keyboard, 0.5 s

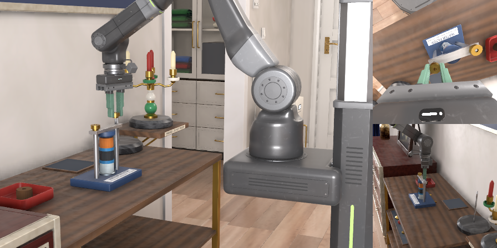R -219 270 1691, 0 100 0, -65 0 -76, 25. Base. Camera 476, 0 18 98, 100 0 0

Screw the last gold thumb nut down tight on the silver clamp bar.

> f10 x25
